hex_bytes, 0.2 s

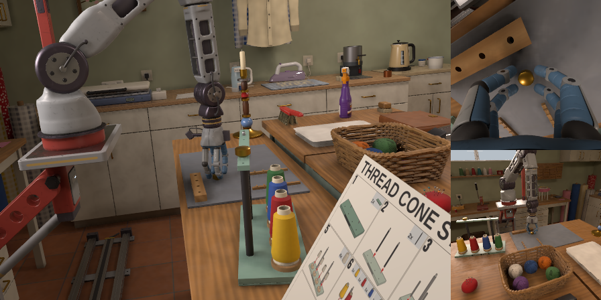R -61 425 1259, 0 100 0, 27 0 96, 28, tips 19 -22 147, 18 22 147, -18 22 147, -18 -22 147. Base. Camera 458, -2 27 96, 100 8 0

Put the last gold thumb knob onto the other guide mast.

8037FF852800800800C79800800800800800800800800800800800800800800800
